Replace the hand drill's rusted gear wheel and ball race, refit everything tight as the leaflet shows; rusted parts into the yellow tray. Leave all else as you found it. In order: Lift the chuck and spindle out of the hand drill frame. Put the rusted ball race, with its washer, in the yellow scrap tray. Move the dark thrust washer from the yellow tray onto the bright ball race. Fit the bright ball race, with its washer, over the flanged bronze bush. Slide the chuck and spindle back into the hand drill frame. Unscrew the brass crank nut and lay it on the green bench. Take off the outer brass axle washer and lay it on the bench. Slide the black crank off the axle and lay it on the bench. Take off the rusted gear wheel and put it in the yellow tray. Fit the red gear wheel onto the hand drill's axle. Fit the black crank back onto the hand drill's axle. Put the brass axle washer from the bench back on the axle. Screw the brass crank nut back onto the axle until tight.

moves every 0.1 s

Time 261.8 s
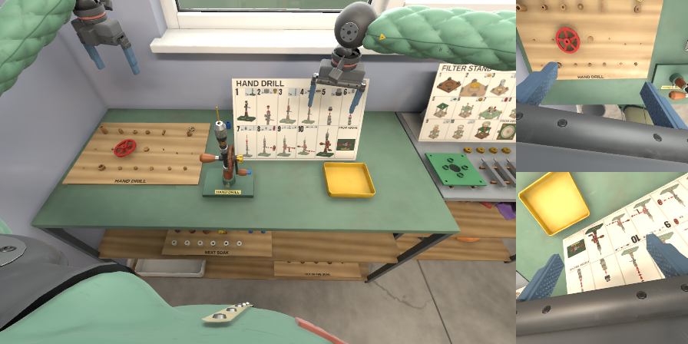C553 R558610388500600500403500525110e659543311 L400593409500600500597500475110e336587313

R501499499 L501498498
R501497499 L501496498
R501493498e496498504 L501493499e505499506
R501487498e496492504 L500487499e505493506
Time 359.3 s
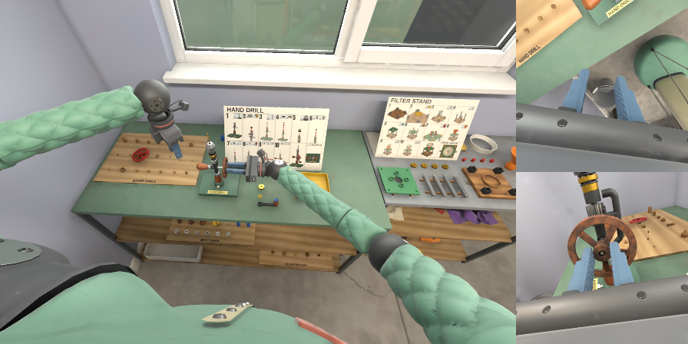C553 R471692397400499504504500600022e596661294 L435648376500600500566500425034e332593303

hold
R502499498
R503499497
R504499497
R505499497
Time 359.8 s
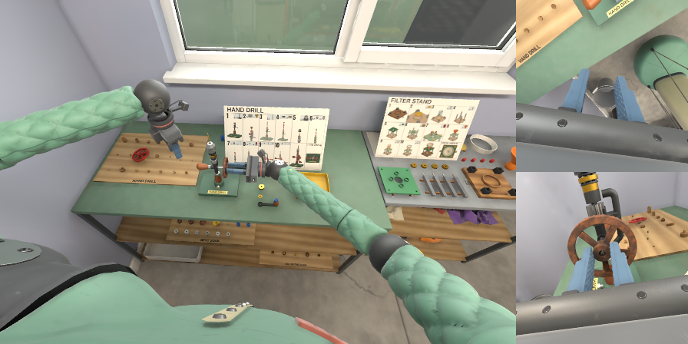C553 R472692397400499505505500600022e597661293 L435648376500600500566500425034e332592303

R505499497
R504498498
R503498499
R504498500
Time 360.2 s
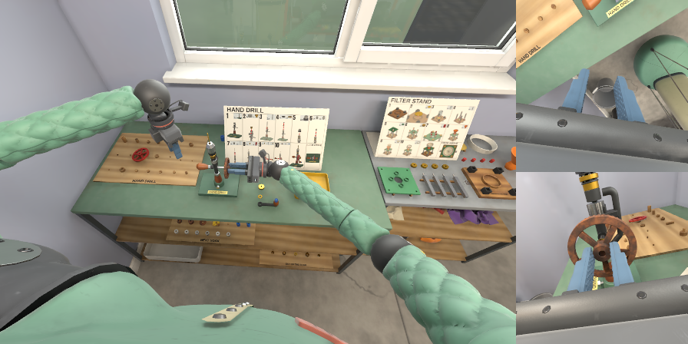C553 R473692397400500504504500600022e598661293 L435648376500600500566500425034e332592303

R505498500
R505497499
hold
hold
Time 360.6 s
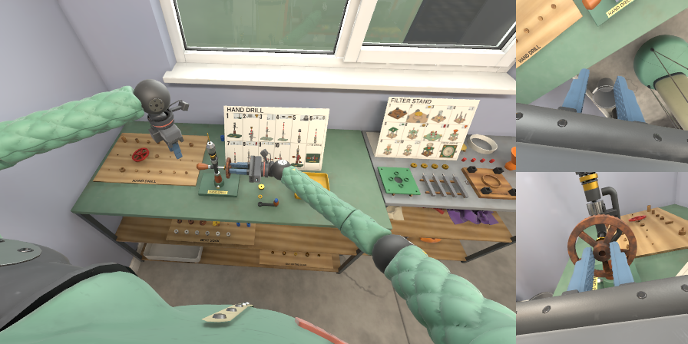C553 R474692397400500504504500600022e599660292 L435648376500600500566500425034e332592303

R501498499
hold
hold
hold
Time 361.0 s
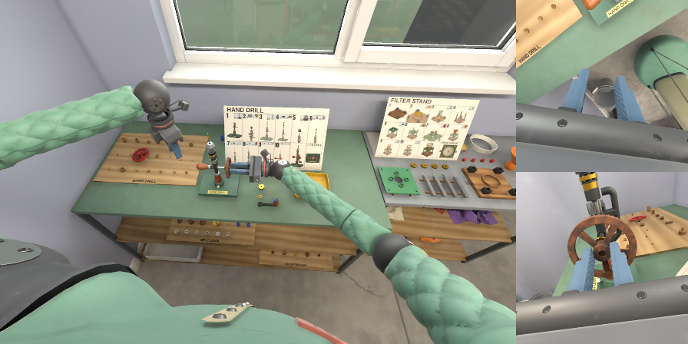C553 R475693397400500504504500600022e599660292 L435648376500600500566500425034e332592303

hold
hold
hold
hold
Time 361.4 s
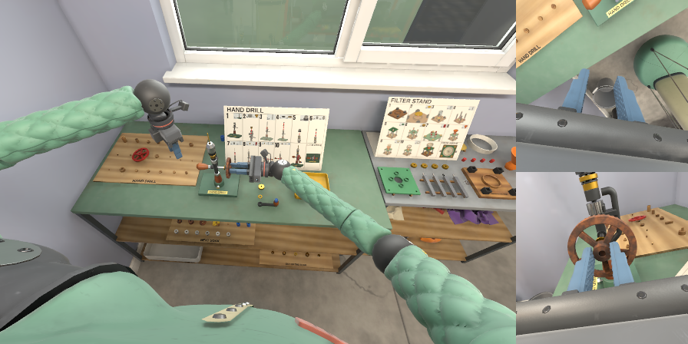C553 R475693397400500504504500600022e599660292 L435648376500600500566500425034e332592303

hold
hold
hold
hold
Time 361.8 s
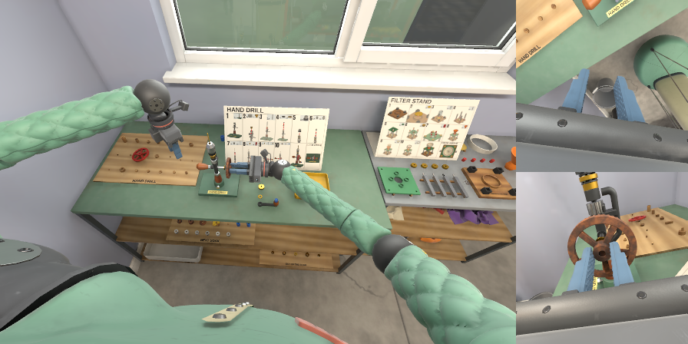C553 R475693397400500504504500600022e599660292 L435648376500600500566500425034e332592303

hold
hold
hold
R516499498500502494500 L497501502502506505504
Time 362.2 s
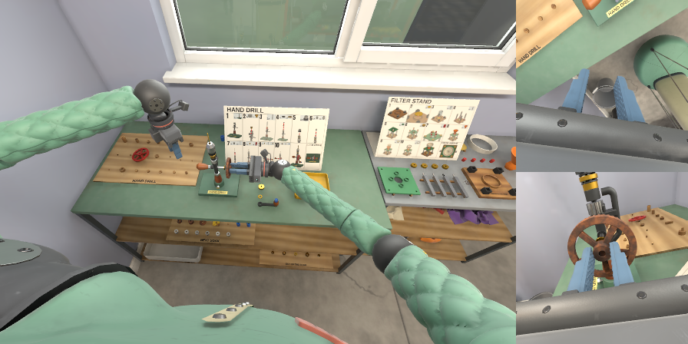C553 R475693397400500504504500600022e599660292 L435648376500600500566500425034e332592303

R532502498500503488500 L493503506503511510500
R544505498500503483500 L493503509503514512500
R543506497500502481500 L494502510503515512500
R544507497500502480500 L493503510503516512500
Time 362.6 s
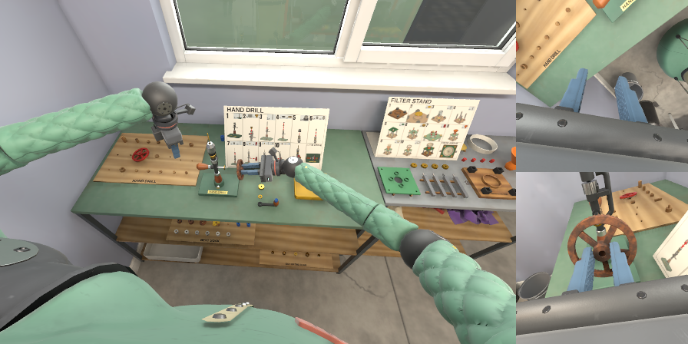C553 R489695396403522509509499600022e618651294 L432650380485599505551512415038e335595306

R544508496500501480500 L492504511503516512500
R545509496499500480500e536455519 L491505511502516511500
R547509496499500480500 L490506512501516511500
R547509496499499480500 L490506513501516511500
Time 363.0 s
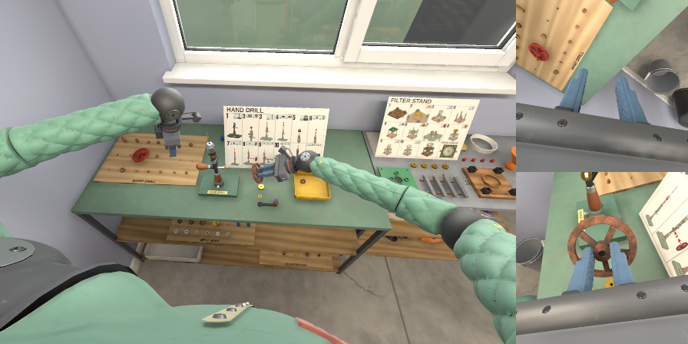C553 R507700395413549510509497600022e636633300 L427652385472595513526521406038e337597309

R549510497499499479500 L488508514501517510500
R550509497498498480500 L486510514501517509500
R551509497498498480500 L483511515501517509500
R549509496498498480500 L482513516500517509500
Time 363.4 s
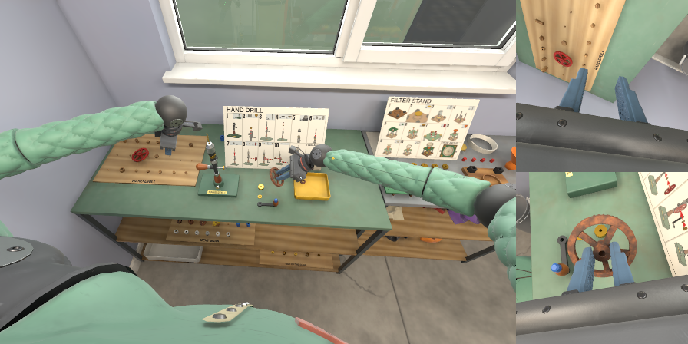C553 R528705394431572507506496600022e646614305 L421657392463590522499523403038e337596309

R551509497499497480500e506466515 L479514517500517509500
R549509496499497480500 L477516518500517509500
R547508497499497480500 L475517518500517508500
R546507497498496480500 L474518519500518507500
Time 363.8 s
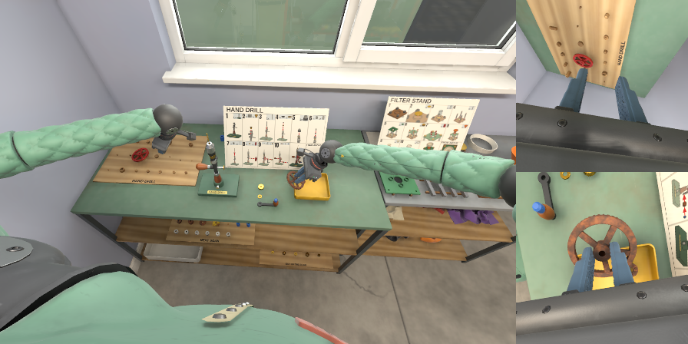C553 R546709394452588504502496600022e650600309 L413664399458586530475521405038e335594308

R545507497498495480500 L471519520501518507500
R539507496499495480500 L469520521501518507500
R533506496500495480500 L469521521500518507500
R525504498500495480500 L466522523500518507500
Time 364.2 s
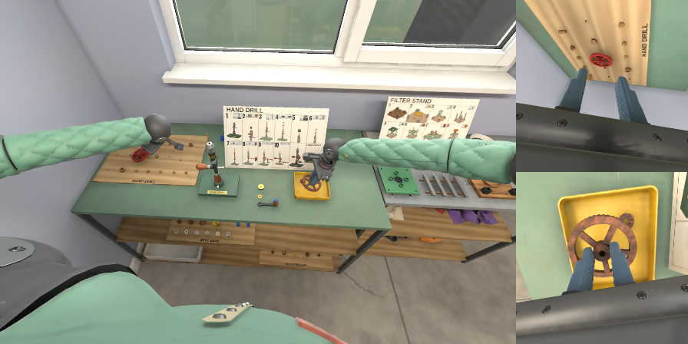C553 R566713393483598501494498600022e649590314 L398674409459581542446516417038e332591304

R517503498499495482500 L465523523500518506500
R509501498499496488500e481495516 L464524523501518505500
Re487499510 L463524524501519505500
L462524525501519505500
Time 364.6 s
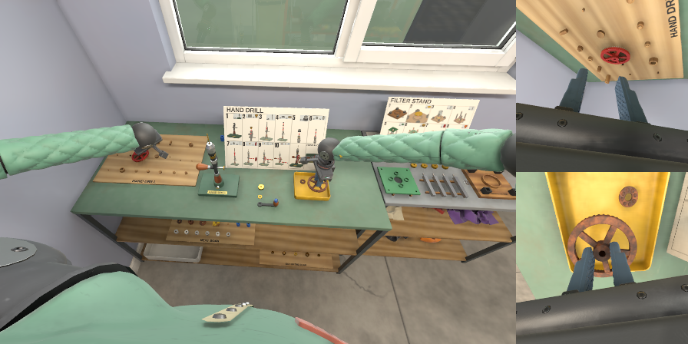C553 R572714393500600500489500599022e645586318 L383686420465578552425510434038e330588301

R500499498 L463524525501519505500
L462524526501519505500
L463525525500519504500
L463525526500519504500
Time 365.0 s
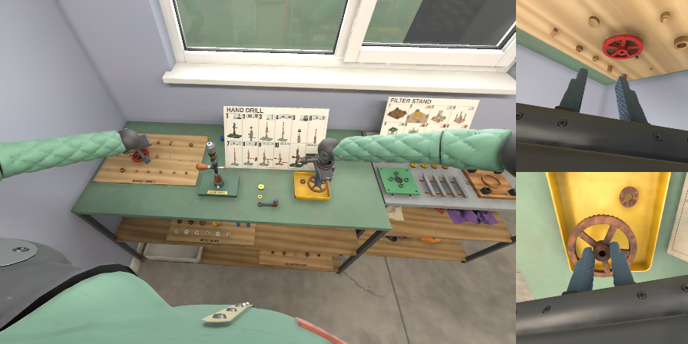C553 R571715393500600500489500599022e645586319 L369695429474576560411505454038e330589300

L464524526501519503500
L466523525501519502500
L469521524501518502500
L482512515501511502500
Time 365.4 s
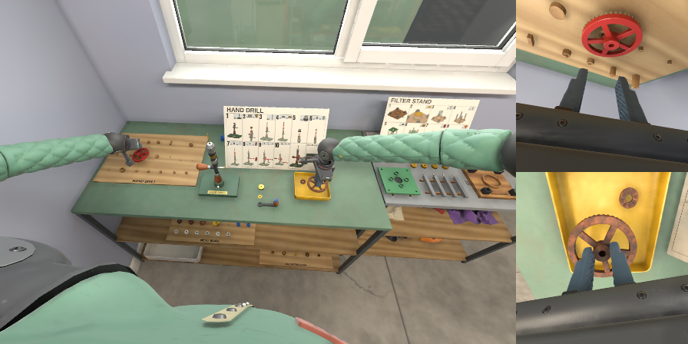C553 R572715393500600500489500599022e645586318 L352708442490575565401501484038e333593304

L495502504
hold
hold
L501498498
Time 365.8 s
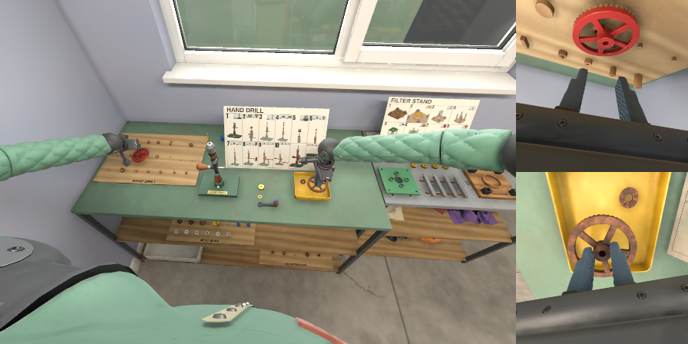C553 R572715393500600500489500599022e645586318 L350708443491574566401500487038e333593304

hold
R500503498 L501504499501500496500
R501512497 L503514499502500490500
R502518496 L503520499503500488500
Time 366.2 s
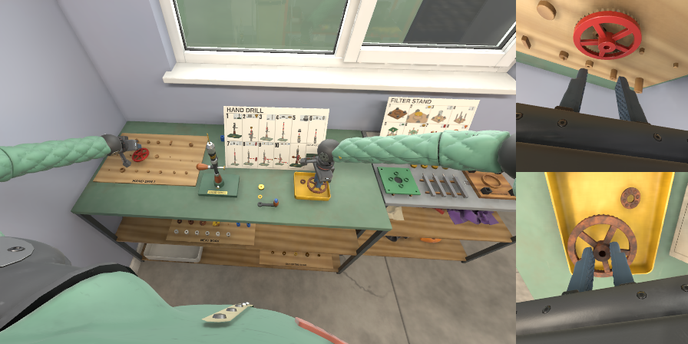C553 R572717392500600500489500599022e645588318 L350712444496574567401507487038e334595305

R501516498 L503519499503500490500
R500512499 L502515497
R500511498 L502513496500500498500
R501508498 L502509496
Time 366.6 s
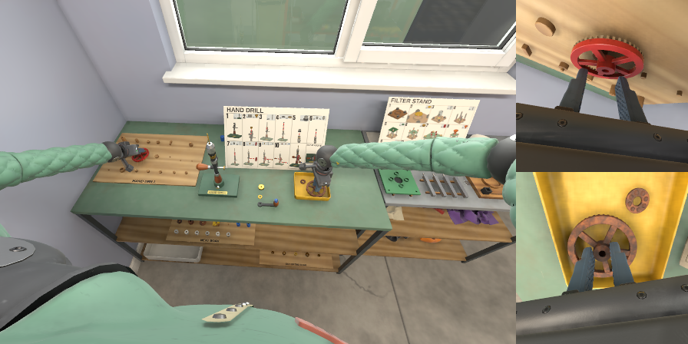C553 R572724392500600500489500599022e643592318 L351720444503573569402516487038e337599306

R501503499
R501499499 L502500496
R501498499501500500511 L502499497500500500462
L502499497
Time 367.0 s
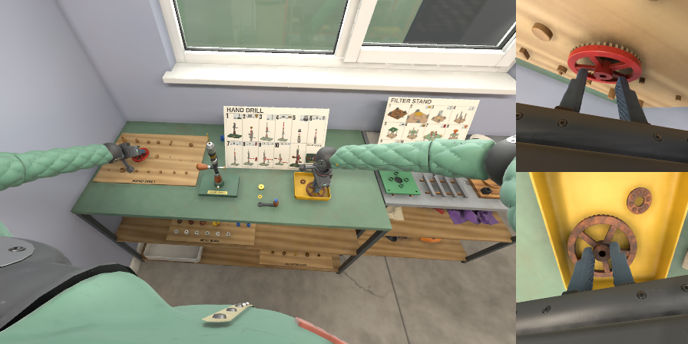C553 R572725392500600500489500599023e642593318 L351721444503573569402516488038e337600307

hold
hold
R501497498 L502496497
R501486498 L502489497
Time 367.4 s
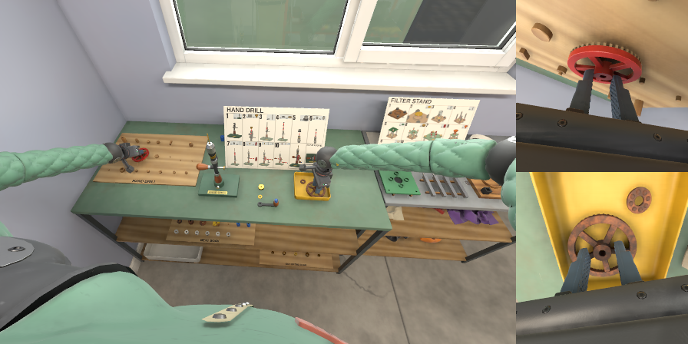C553 R572725392500600500489500599033e643593318 L351721444503573568402516488024e337600307

R501474499 L503480496500502501500
R503463499e505480503 L506478493499508504500
R506461497 L510482489498513508500
R511455499 L515484485498516510500
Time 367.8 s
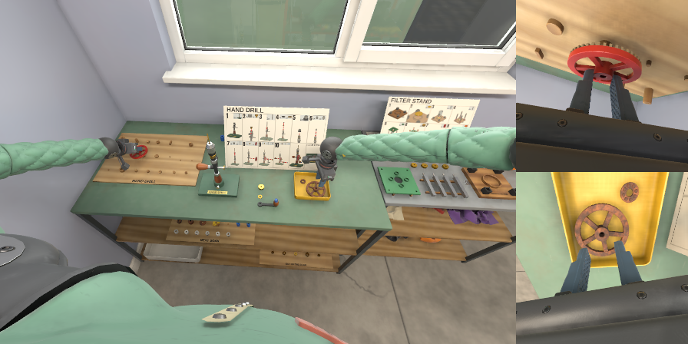C553 R574709392500600501489499599033e648584317 L353713442506575566400508500024e335592307

R512456498 L521487479497516510500
R508471498 L527488474497515511500
L534490469498515511500
R500498499 L540490466498515511500
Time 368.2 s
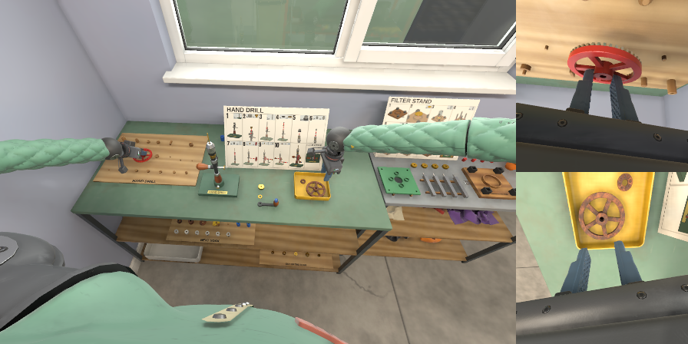C553 R576700392500600501489499599033e653577315 L365709431508578562403493523024e331584305

L542491465498514511500
L545491464498514511500
L545492464498512510500
L547493464499511510500
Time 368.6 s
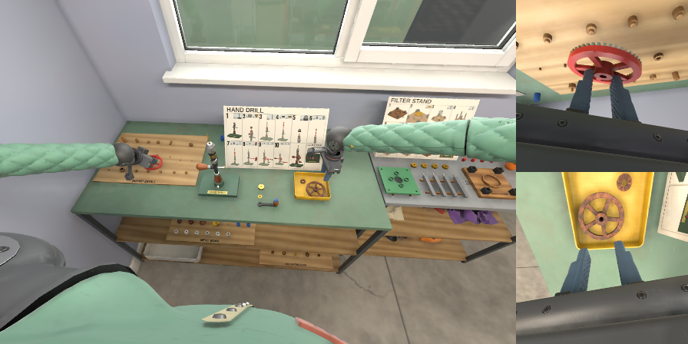C553 R576700392500600500489500599033e652577315 L383706417507581558411479541024e328581301

L546493466499510510500
L546493467499510509500
L546494468499509509500
L546495469499509509500
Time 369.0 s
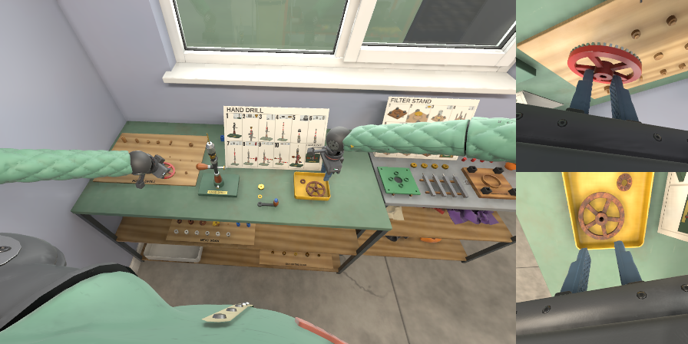C553 R576700392500600500489500599033e652577315 L402704404503583556421468553024e328582301

L548495469499508509500
L548495470499508510500e513515518
L547496472499508510500
L549495473500507510500
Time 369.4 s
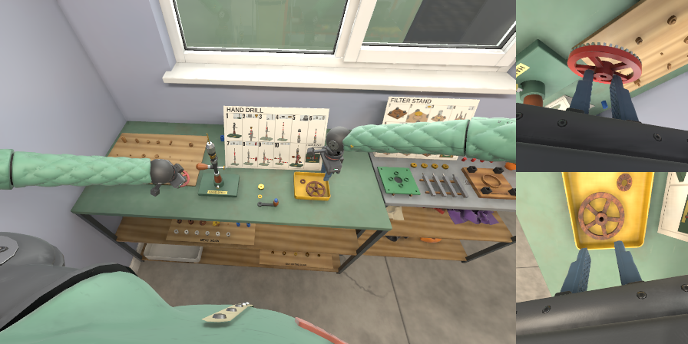C553 R576700392500600500489500599033e652577315 L422703392498584555434458562024e332587306

L549496473500507510500
L551496474499507511500
L550496476499507511500
L551495478500506512500
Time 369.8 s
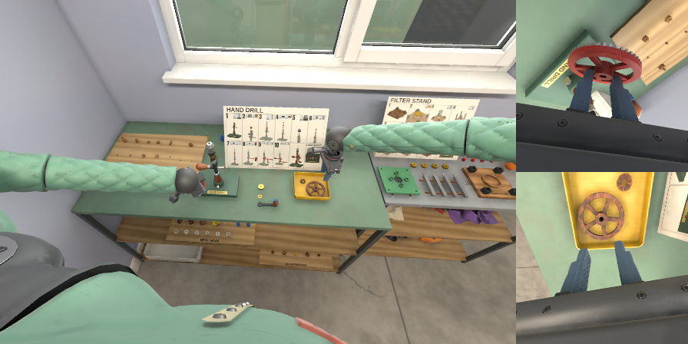C553 R575700392500600500489500599033e652577315 L443702382490583554447449568024e340597315

L552495481500506513500
L553495485499506514500e547530539
L552494489499506516500
L549494495499505517500
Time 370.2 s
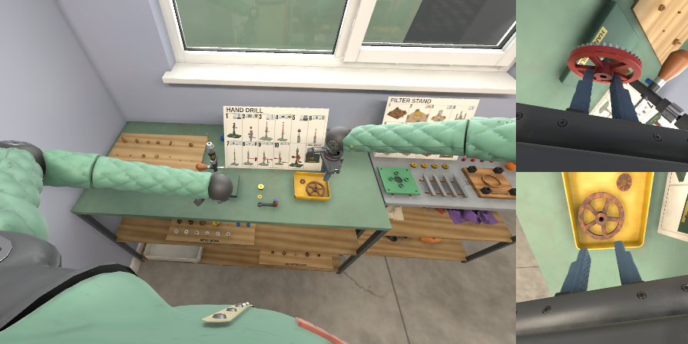C553 R575700392500600500489500599033e651577315 L464701377477580555466441573024e358609330

L545493501499504518500
L537492510498503519500e559514539
L529492517498502520500e560497544
L518491524498500519500e557481546
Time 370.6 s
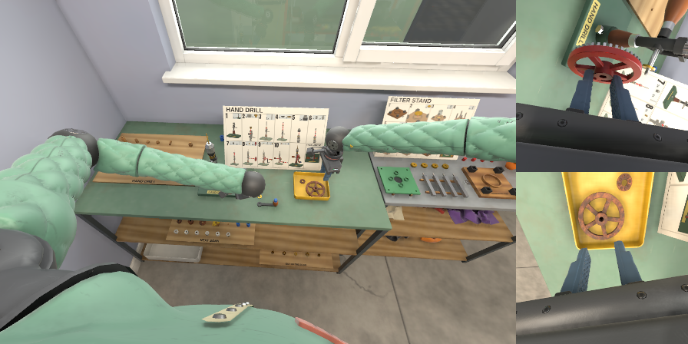C553 R575700392500600500489500599033e651577315 L478698382458573554486436576024e381614346

L509491528498499519500e553472543
L502491529497497519500e550469538
L498490527496496519500e550468534
L495491520496494518500e548471529
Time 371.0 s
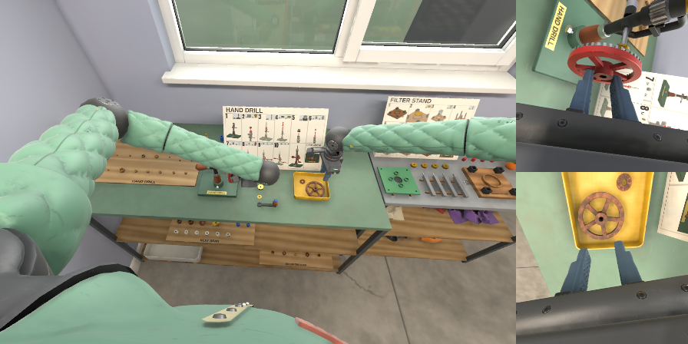C553 R574700391500600500489500599033e651577315 L478696394437561548500438579024e401602361

L495492514496494516500e546475524
L497495506497496510500e531486514
L499497501499498504500e515497505
hold
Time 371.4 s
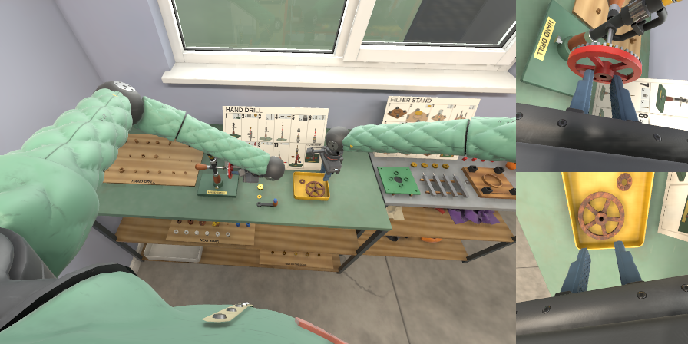C553 R574700391500600500489500599033e650576314 L477694397428554543504441581024e411594368

hold
hold
hold
L499499499
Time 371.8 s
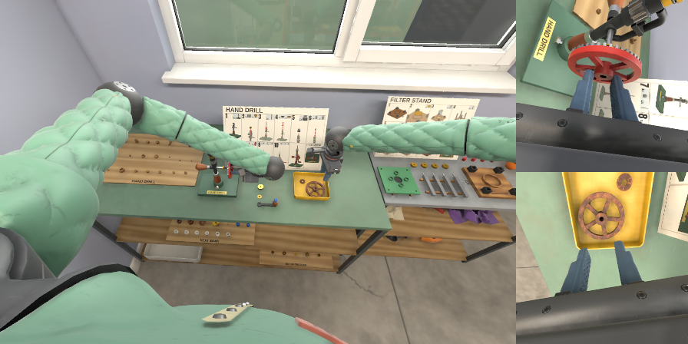C553 R575700391500600500489500599033e651576315 L477694397428554543504441581024e412594368

R500499500
hold
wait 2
L499498499
L497499499e508494504
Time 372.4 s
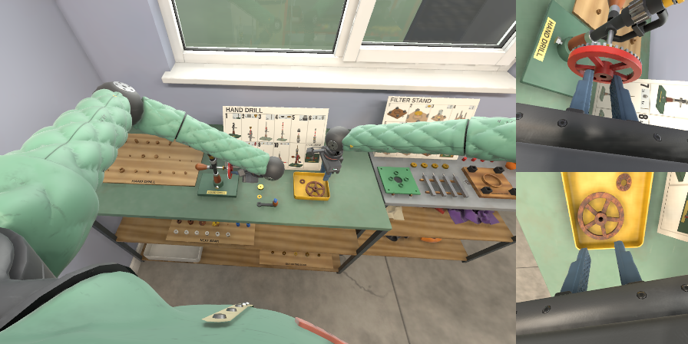C553 R574700392500600500489500599033e650577315 L477694397428554543504441581024e411594368

L495499499500501501500e509491505
L495498499e509491505
L494499498500500501500e508493504
L495498499e508493504
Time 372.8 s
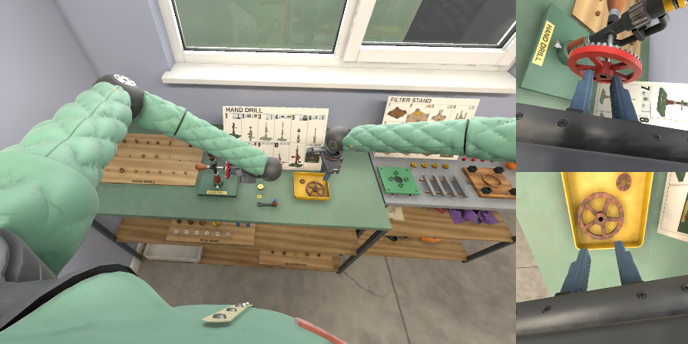C553 R574700392500600500489500599033e650577315 L474695397427553543505441580024e413590369

L495498499e508492504
L494498499e508492504
L494498499e506494503
L494498499e504497502
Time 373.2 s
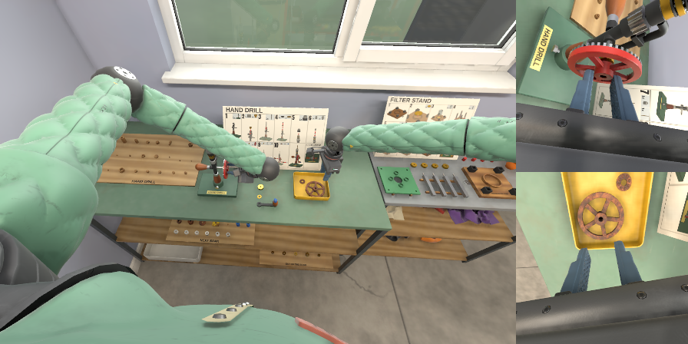C553 R574700392500600500489500599033e650577315 L472695397427553543505441580024e414586371

L495498499
L495498499
L493499499
L501499498
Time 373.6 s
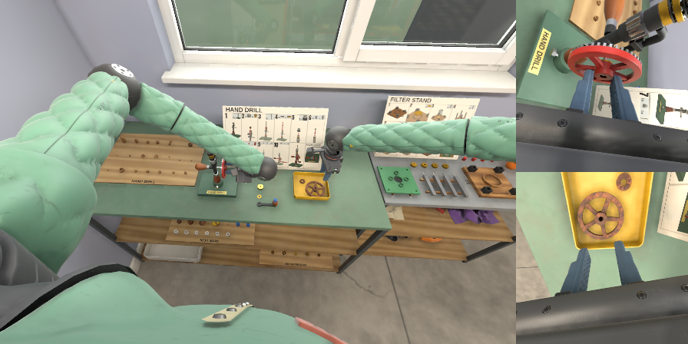C553 R574700392500600500489500599033e650576315 L470694397427553544505441580024e412584371

hold
hold
hold
hold
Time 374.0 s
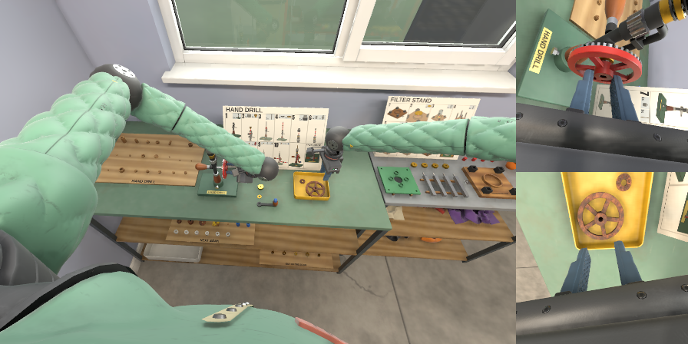C553 R574700392500600500489500599033e650576315 L471694397427553544505441580024e413585371

hold
L499499499
hold
L498499499
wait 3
L498498499
hold
L497499498
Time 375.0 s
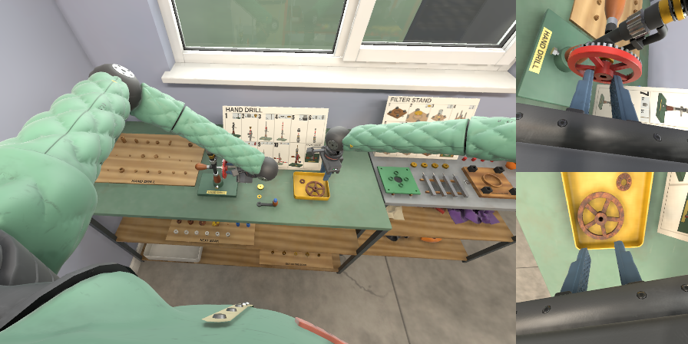C553 R574700392500600500489500599033e650576315 L471694397427553544505441580024e413584371

hold
L498500498
L498500499
hold
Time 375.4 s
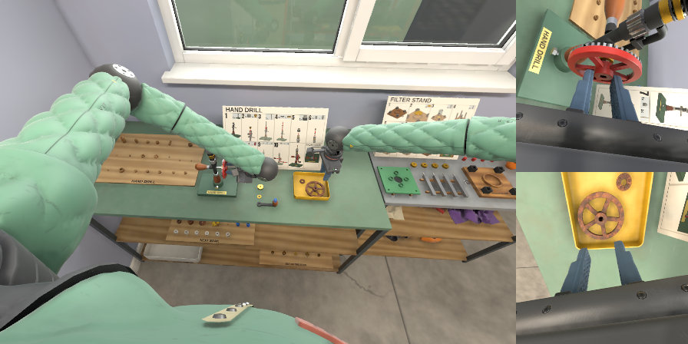C553 R574700391500600500489500599033e650576315 L471694397427553544505441580024e413585371

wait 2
L497499499
L496500499
hold
L496499499
hold
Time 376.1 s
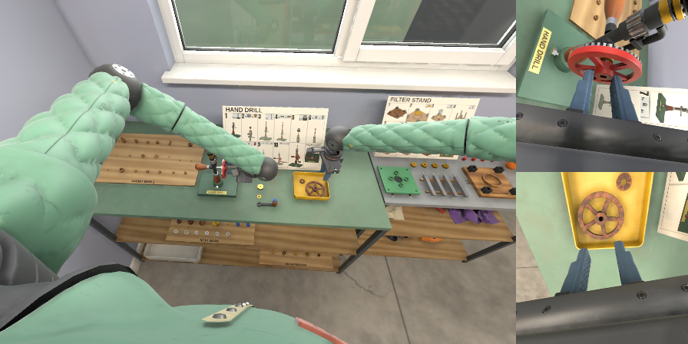C553 R574700392500600500489500599033e650576315 L471694397427553544505441580024e413584371

L497498499
L498499499
L498500499
L498499499
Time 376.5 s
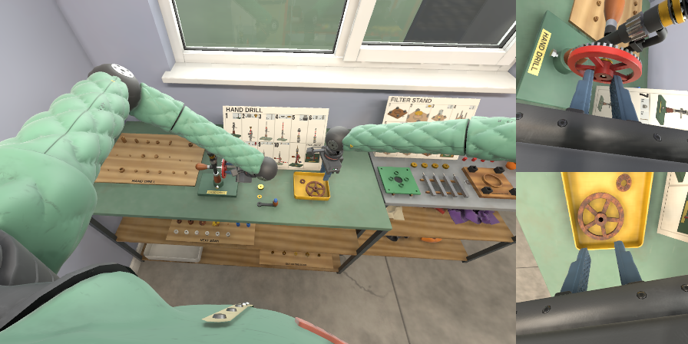C553 R574700392500600500489500599033e651576315 L470694397427553544505441580024e413584371

L498499499
L498498500
hold
L498498500
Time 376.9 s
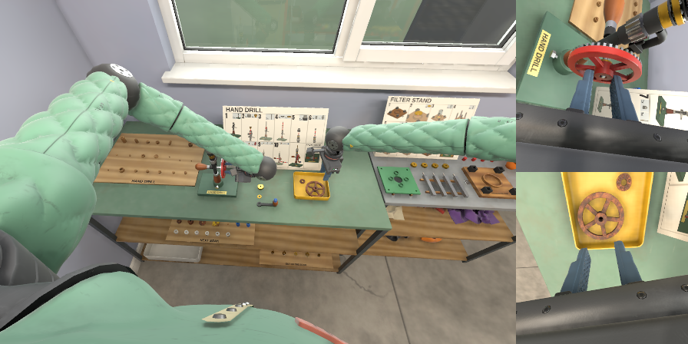C553 R574700392500600500489500599033e650576315 L470694397427553543505441581024e412584371

L498498499
L498498499500500499500
L498498499500499499500
L498498499
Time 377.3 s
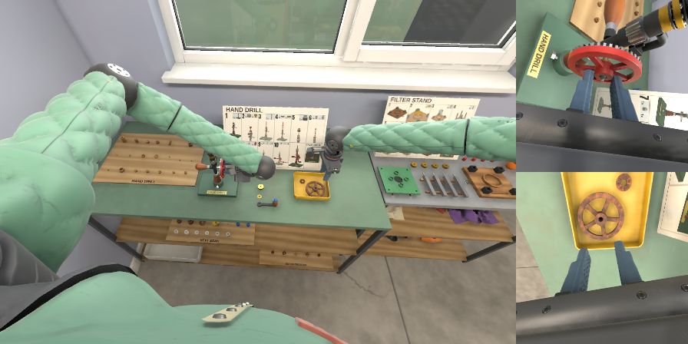C553 R574700392500600500489500599033e651576315 L469694397428554543504441581024e411584370

L498499499
L498499499500500500500
L497499499
L497498499500499499500
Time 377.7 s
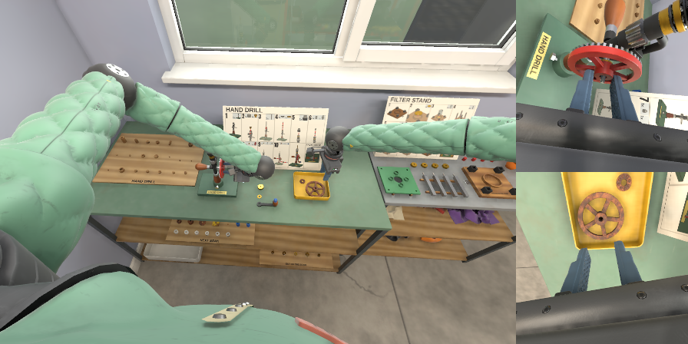C553 R574700392500600500489500599033e650576315 L468694398427554542503441581024e410584370

L497498499
hold
L498499498
L497498498
